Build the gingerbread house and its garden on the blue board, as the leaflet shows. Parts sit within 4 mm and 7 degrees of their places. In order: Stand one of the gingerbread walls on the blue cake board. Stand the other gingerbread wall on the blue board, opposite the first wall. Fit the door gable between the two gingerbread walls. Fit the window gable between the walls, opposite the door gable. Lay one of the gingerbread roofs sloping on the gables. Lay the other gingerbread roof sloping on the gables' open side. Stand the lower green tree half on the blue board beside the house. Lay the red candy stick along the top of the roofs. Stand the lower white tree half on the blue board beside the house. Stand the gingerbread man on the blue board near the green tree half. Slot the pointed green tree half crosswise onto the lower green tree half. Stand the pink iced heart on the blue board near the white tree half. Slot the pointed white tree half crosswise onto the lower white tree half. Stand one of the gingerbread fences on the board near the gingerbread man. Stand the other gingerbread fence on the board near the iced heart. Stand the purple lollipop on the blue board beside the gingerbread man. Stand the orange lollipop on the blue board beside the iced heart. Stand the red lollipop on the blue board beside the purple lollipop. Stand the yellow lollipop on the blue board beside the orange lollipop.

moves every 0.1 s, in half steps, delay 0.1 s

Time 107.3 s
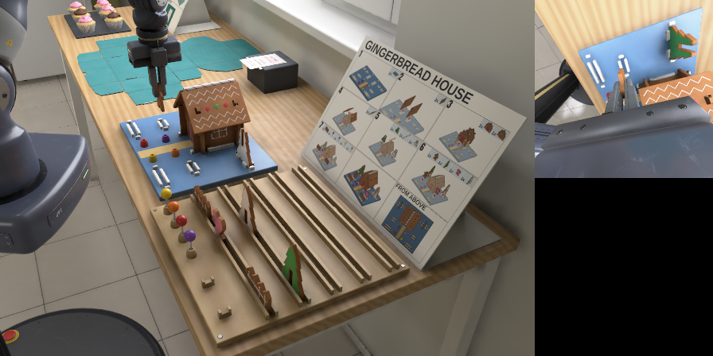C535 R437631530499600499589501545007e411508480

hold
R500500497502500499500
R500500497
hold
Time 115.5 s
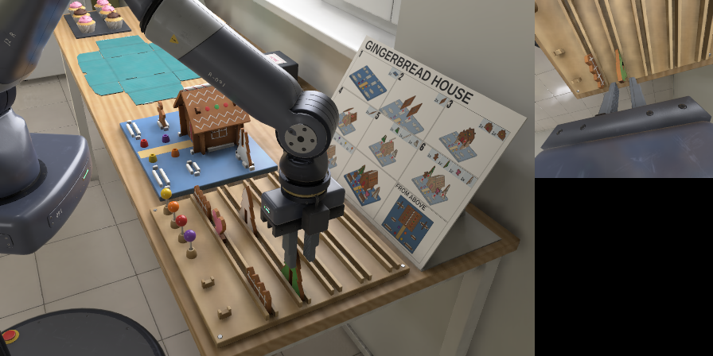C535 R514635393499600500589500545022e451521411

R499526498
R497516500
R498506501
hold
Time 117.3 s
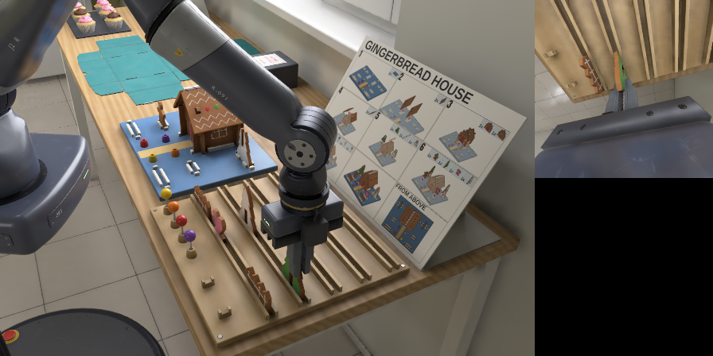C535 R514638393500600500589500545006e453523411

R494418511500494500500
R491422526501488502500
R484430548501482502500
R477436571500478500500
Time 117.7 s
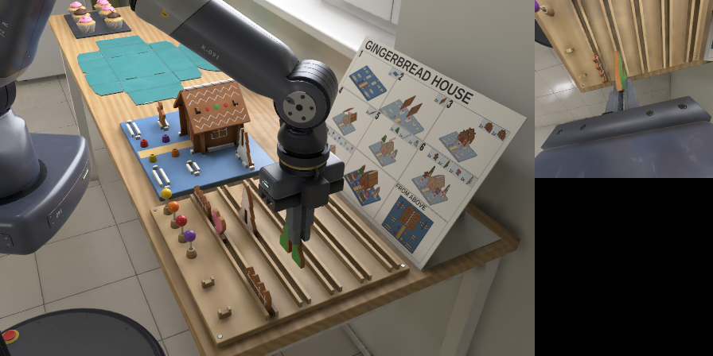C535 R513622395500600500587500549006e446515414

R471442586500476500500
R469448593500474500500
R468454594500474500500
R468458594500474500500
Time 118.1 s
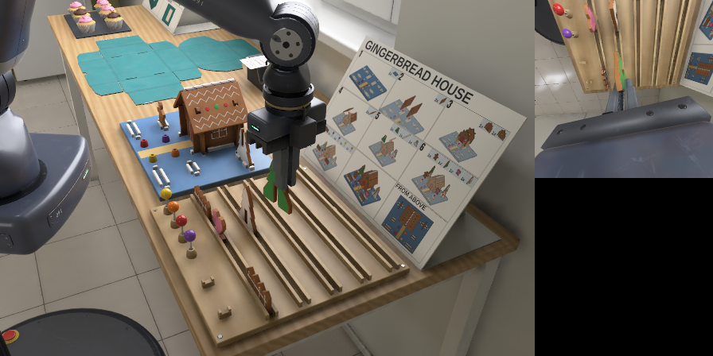C535 R508610413500600500577500564006e437505423

R468460594501474502500
R468462594503474500500
R469466593503474500500
R469468593500474500500
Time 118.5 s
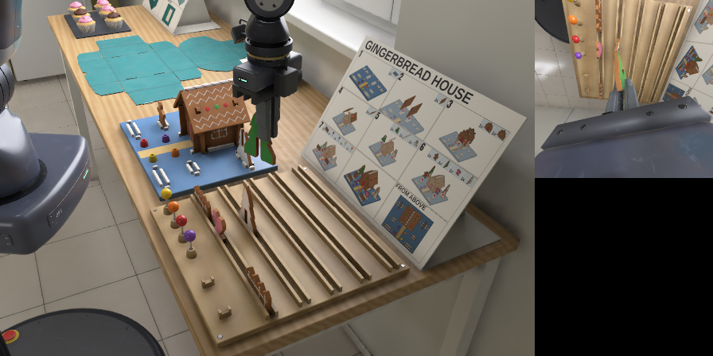C535 R501601434500600500563500578006e427500432

R469472593500476500500
R468472594501476502500
R469474596501474502500
R471476594500474500500
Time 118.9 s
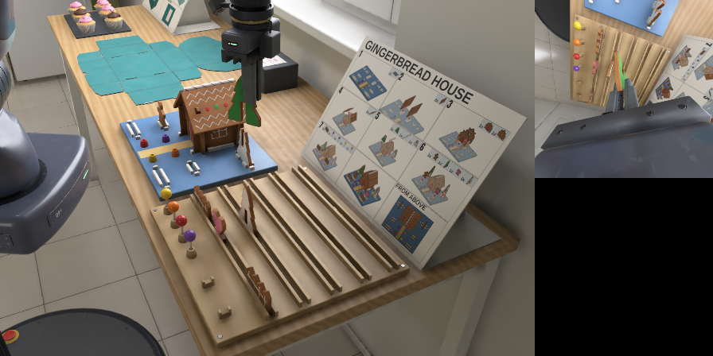C535 R494595454500600500547501588006e421497439

R469480593502474499500
R468482594503474500500
R468484591501474502500
R471488592501474502500
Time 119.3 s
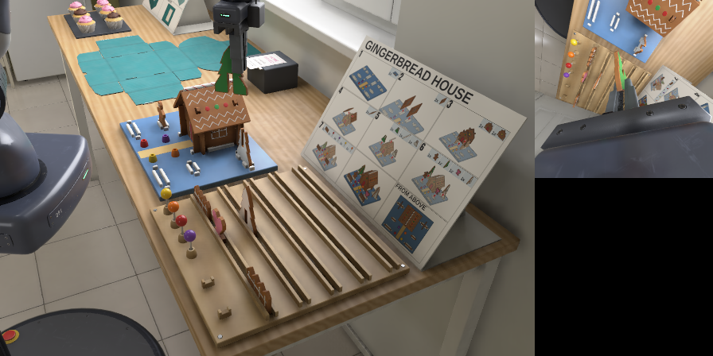C535 R488590475500600500528500596006e417496445

R469492593500476500500
R469496593500476500500
R469500593501474502500
R469504593503474500500
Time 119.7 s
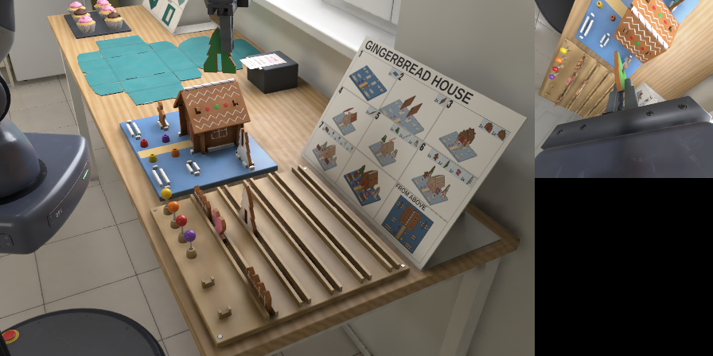C535 R481588496500600499509501600006e416497452

R469512593503474500500
R469518593500474500500
R469526593500474500500
R469532593503476500500
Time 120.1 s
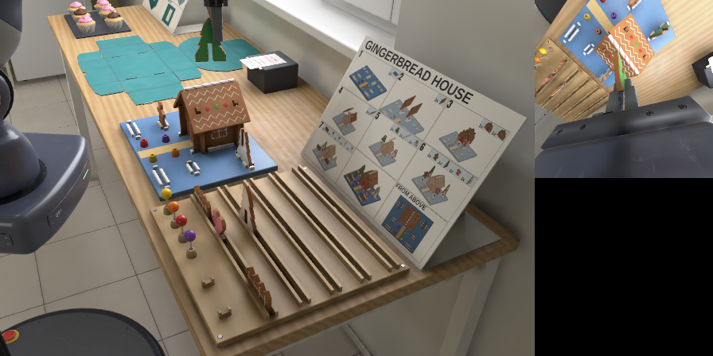C535 R475591517500600499489501599006e418501463

R469540593503474500500
R470546590500474500500
R473550582500474500500
R477550571503476500500
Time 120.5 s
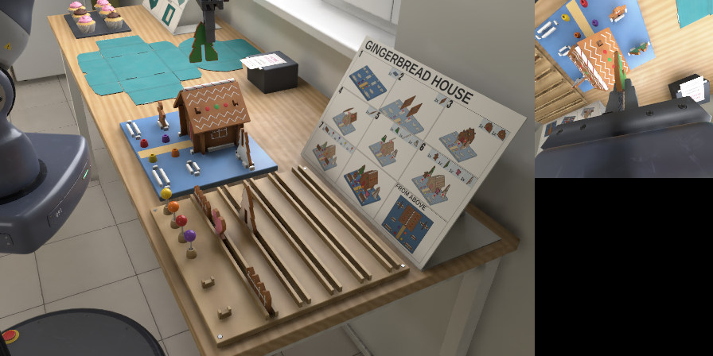C535 R468600538500600499470501595006e420509476

R482544550503480500500
R488536529500486500500
R495520512500492500500
hold
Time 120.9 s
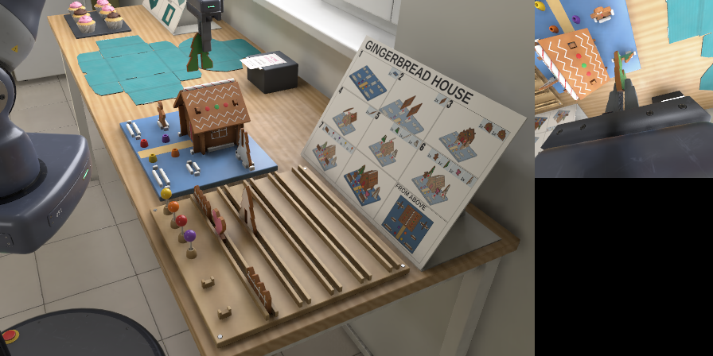C535 R464610550499600499456501590006e421516485

hold
hold
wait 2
R499498496
R500498494
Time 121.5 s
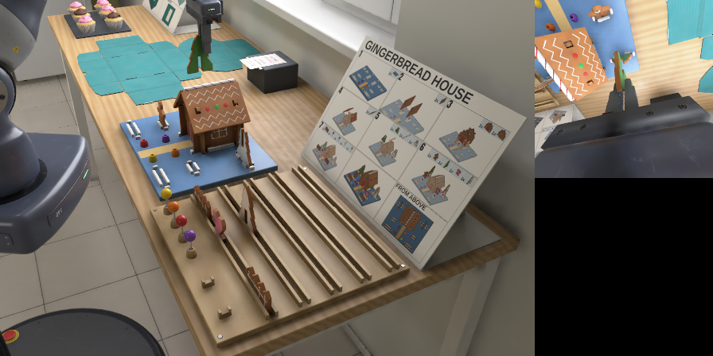C535 R464611550499600499455500589006e421517486

hold
hold
hold
R499510498
R502524499
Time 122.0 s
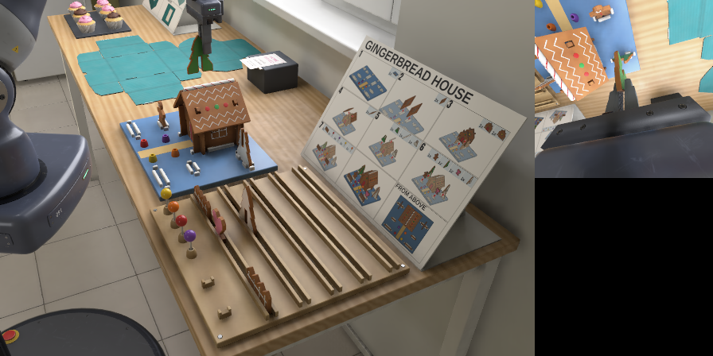C535 R464611550499600500455500589006e421517485

R502534499
R500536497
R499536498
R499536498
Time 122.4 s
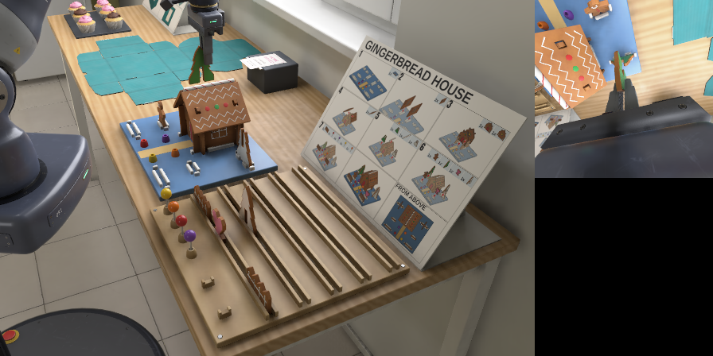C535 R464619550499600499455500589006e423519487

R499536498
R499536498
R499532498
R499528498
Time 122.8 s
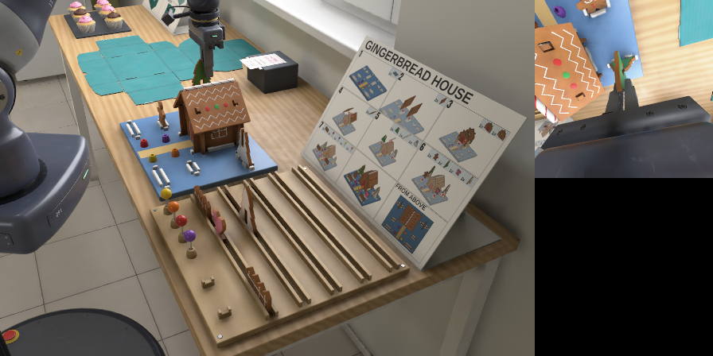C535 R464627550499600499455500589006e424522490

R500526497
R500526497
R499530498
R499530498
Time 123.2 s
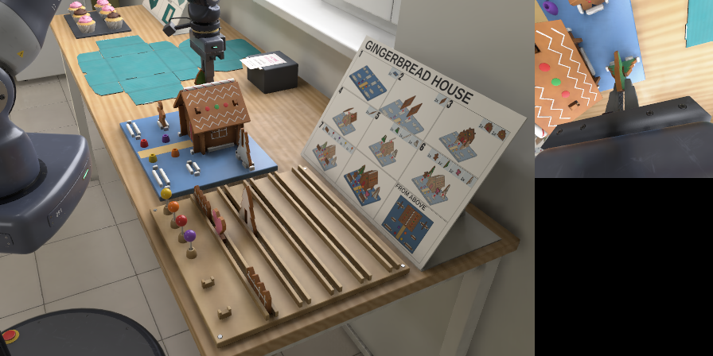C535 R465633550499600499455500589006e426525492

R499526498
R499520498
R499514498
R499510498500500500508
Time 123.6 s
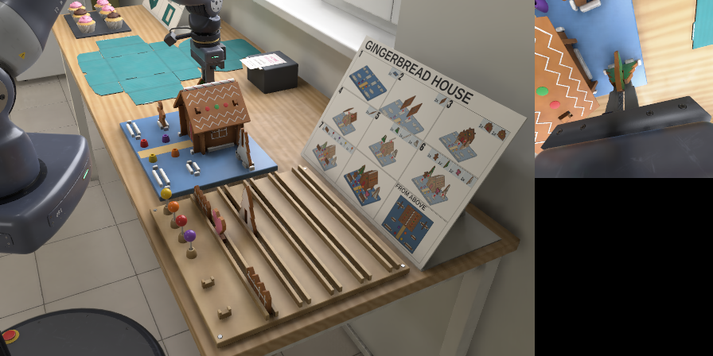C535 R464639550499600499455500589006e427528493

hold
hold
hold
hold
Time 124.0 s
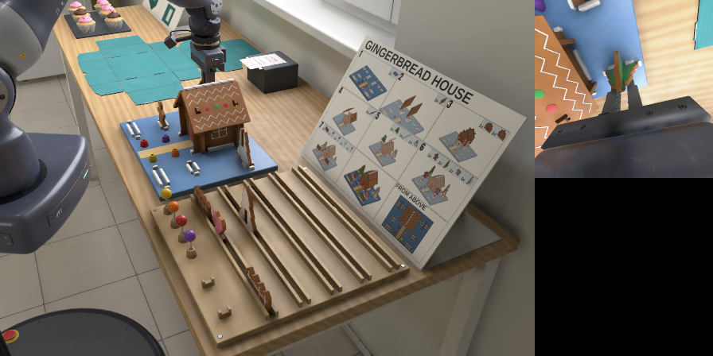C535 R464640550499600499455500589014e427529494

hold
hold
hold
hold
R500486497
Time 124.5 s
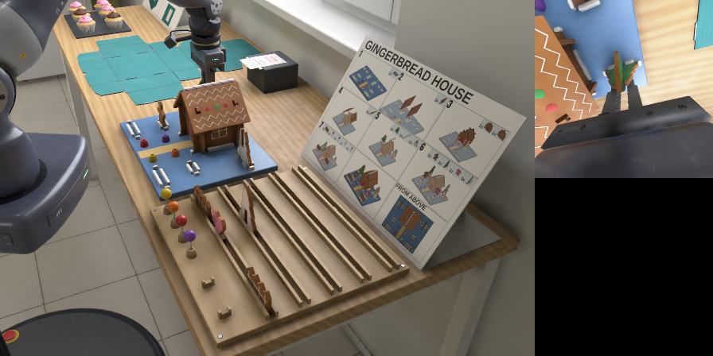C535 R464640550499600499455500589014e427529494

R500468497
R499438498
R499416498500502500500
R499414496
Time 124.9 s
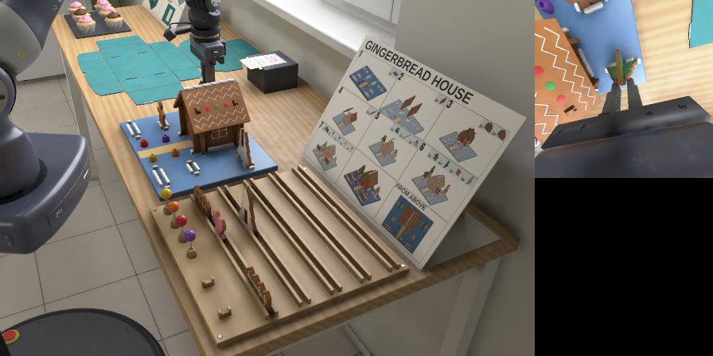C535 R464633550499600499455500589014e426526492

R501428489500506500508
R504444468500516500500
R507452444500526500500
R510460420500532500500
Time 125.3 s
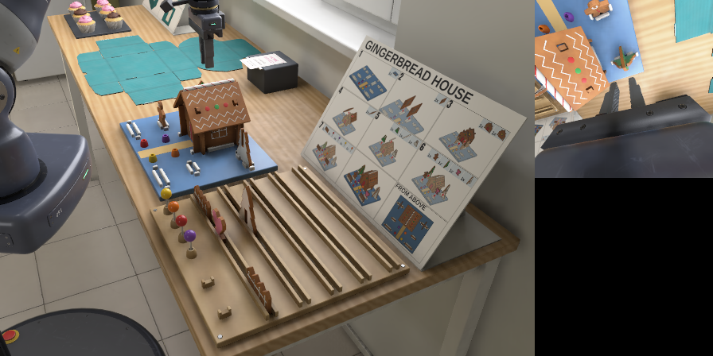C535 R465617547500600500460500592022e423517485

R511470403500536500500
R512480394500536500500
R512486394500536500500
R513494393498536501500
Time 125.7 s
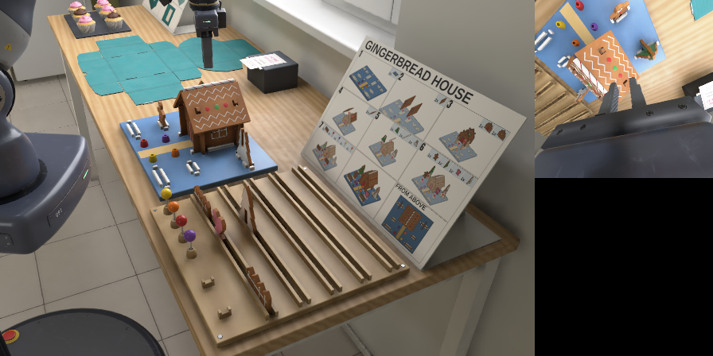C535 R468611527500600500485500599022e421507472

R512500392498536501500
R512508392500536500500
R512516394499534498500
R512522394499534498500
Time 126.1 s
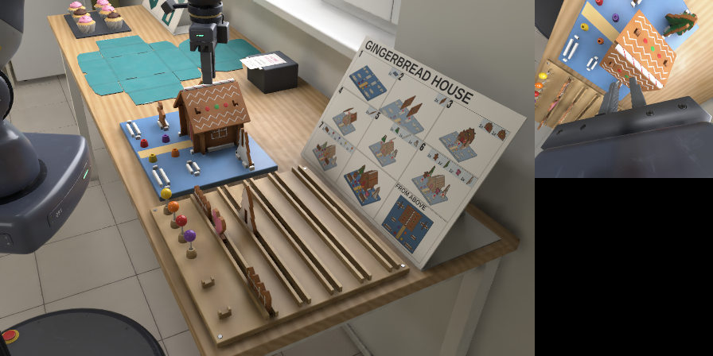C535 R471611504499600501513500599022e419501460

R512526394500536500500
R513528393500536500500
R515532392498536501500
R513532393497536500500
